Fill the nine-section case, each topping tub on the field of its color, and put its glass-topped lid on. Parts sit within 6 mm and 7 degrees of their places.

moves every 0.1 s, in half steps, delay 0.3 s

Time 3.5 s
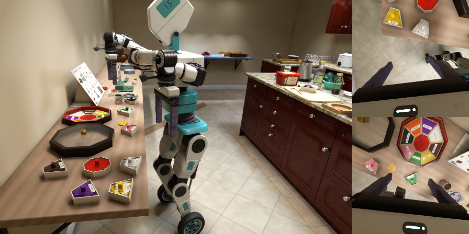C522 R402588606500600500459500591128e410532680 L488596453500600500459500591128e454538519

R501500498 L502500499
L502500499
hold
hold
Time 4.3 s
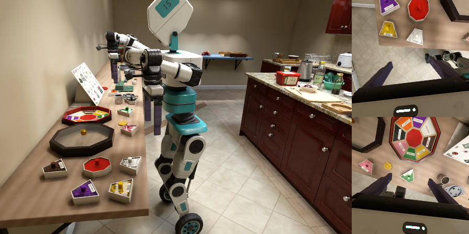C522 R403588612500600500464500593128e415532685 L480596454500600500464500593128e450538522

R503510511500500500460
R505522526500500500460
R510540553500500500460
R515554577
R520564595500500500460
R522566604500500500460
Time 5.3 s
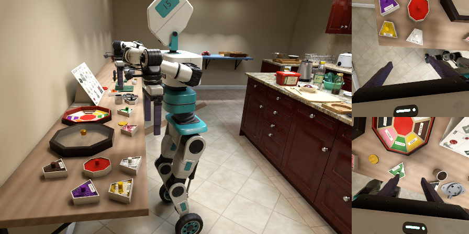C522 R407604634500600499464501593066e426546707 L480596454500600500464499593128e450538522

R520560604
R518554595e609552534
R516542575
R510528551
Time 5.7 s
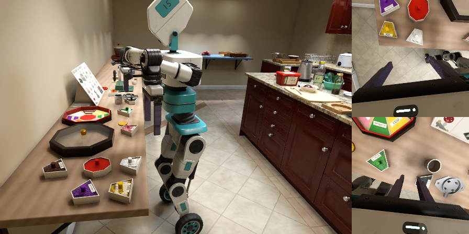C522 R412619658500600499464501593044e449561723 L480596454500600501464499593128e450538522

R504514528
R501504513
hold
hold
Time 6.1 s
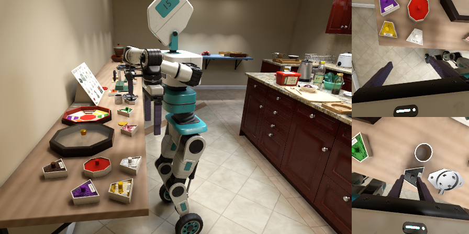C522 R416629675500600500464500593044e468569728 L480596454500600500464500593128e450538522

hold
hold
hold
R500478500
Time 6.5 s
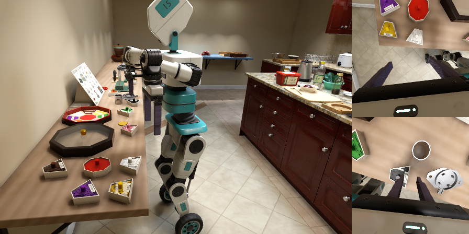C522 R416629677500600500464500593044e469570728 L480596454500600500464500593128e450538522

R500452500
R498422499
R498404499e471496498
R500414500500502500500e468496495
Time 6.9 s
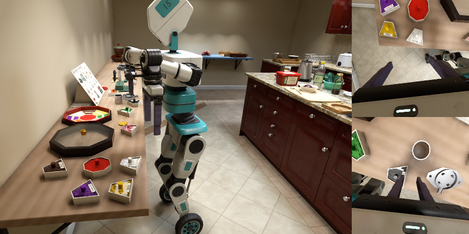C522 R416627677500600500464500593044e469570728 L480596454500600500464500593128e450538522

R500434500
R500444500501504498500
R500446500500506500500e484470499
R501450498500516500500e494462500 Le501500498
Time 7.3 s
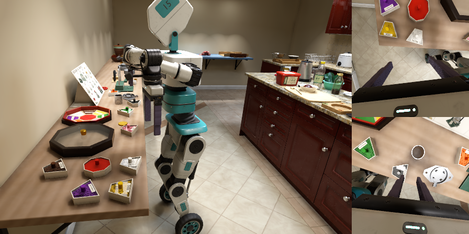C522 R415609677499600500465500594044e464569728 L480596454500600500464500593128e450538522

R503454497500528500500e496460501 Le500500500
R501458496499536502500e500462500 Le499500502
R502472494499552504500e501476498
R504488495499570504500
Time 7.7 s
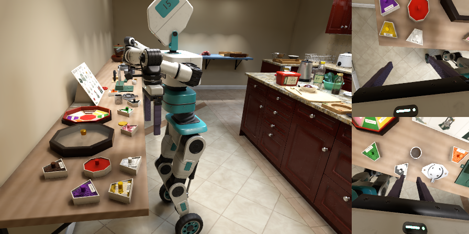C522 R416597677499600500471500596044e460563727 L480596454500600500464500593128e450538522

R504496495501580504500
R504498493501582504500
R504500493501582504500
R506500493503584503500e493488496
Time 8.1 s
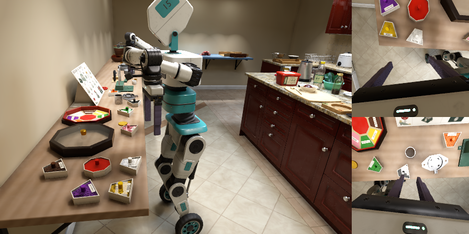C522 R416590675497600500511500599044e460558727 L480596454500600500464500593128e450538522

R504500493503584503500e489482495
R504500493503584503500e487484494
R504500493503584503500e488478492
R506500493504584501500e486478492
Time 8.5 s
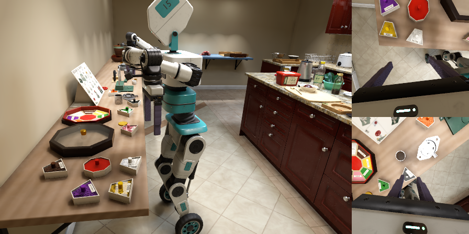C522 R417590674495600505568500573044e459556727 L480596454500600500464500593128e450538522

R506500493504582499500e484478491
R506498493504582499500e496462493
R506498493504584499500e528414491
R507498492504584499500e550370477
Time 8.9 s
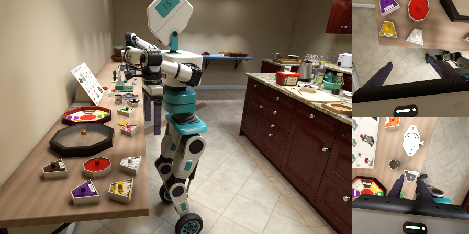C522 R418590672498599510598500518044e455552725 L480596454500600500464500593128e450538522

R505498489504584499500e550366463
R505500491502584499500e534406462
R504510493501582496500
R504522493501582496500
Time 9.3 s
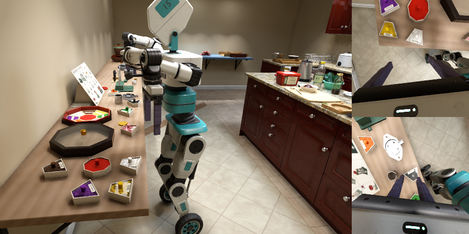C522 R420590671507599513590500456044e460534722 L480596454500600500464500593128e450538522

R505548491501580496500e497494497
R507576492501576496500e491510504
R506596493501562496500
R501602496501546498500
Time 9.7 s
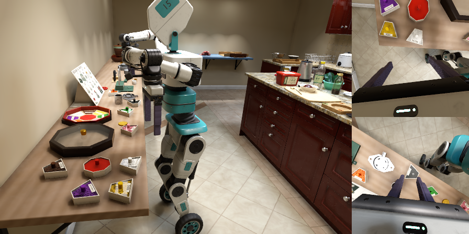C522 R421592669516598508546499411044e464519716 L480596454500600500464500593128e450538522

R501596496500528500500
R501586498500514500500
R501566498
R500546500
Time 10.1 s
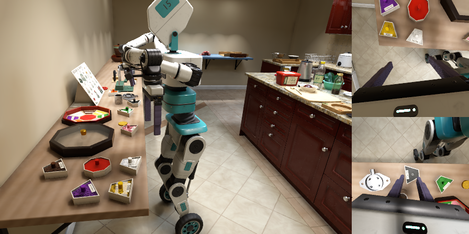C522 R422612668521598499499500400044e460522716 L480596454500600500464500593128e450538522

R500524500
R500510500
hold
hold
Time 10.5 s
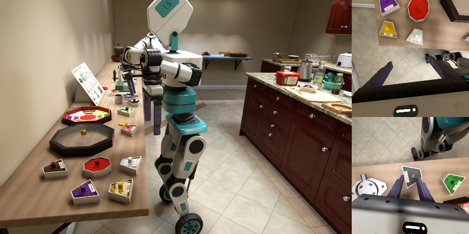C522 R422627667522598498493500400044e454528717 L480596454500600500464500593128e450538522

hold
R504500493
R510500488
R510500486
R508502486501500502500
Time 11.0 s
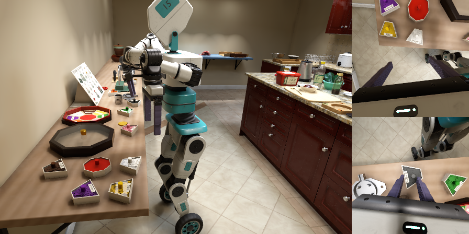C522 R422629667521598498493500400044e453528717 L480596454500600500464500593128e450538522

R507514490
R503530497
R500540500
R500542500498500499469
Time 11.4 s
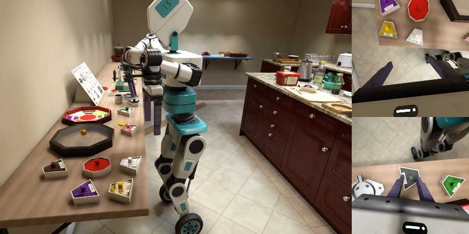C522 R424629664520598499493500400044e452528717 L480596454500600500464500593128e450538522

R500528500
R500514500
R500506500
hold
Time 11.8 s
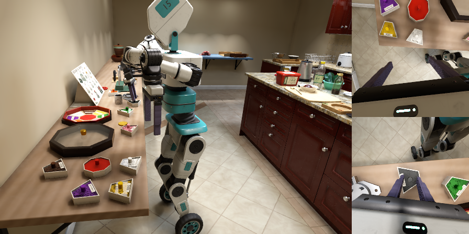C522 R425637664521598498493500400044e449533718 L480596454500600500464500593128e450538522

hold
hold
hold
R498500499500500500493
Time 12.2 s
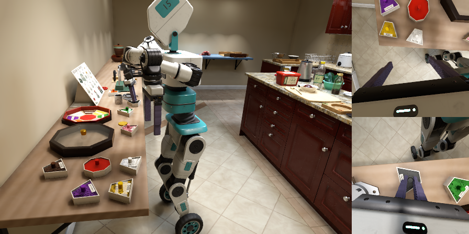C522 R425639664521598498493499400018e448535718 L480596454500600500464500593128e450538522

R498500499500500500504
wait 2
Re503512505
Re510536517
Re511548520
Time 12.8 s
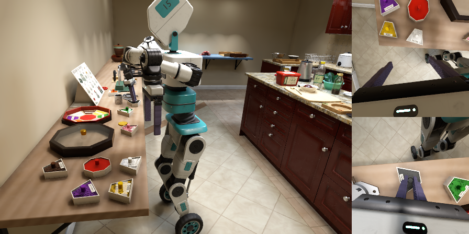C522 R424639664521598498493499400018e448535718 L480596454500600500464500593128e450538522

Re511546518
Re509544513
Re507538510
Re506532508
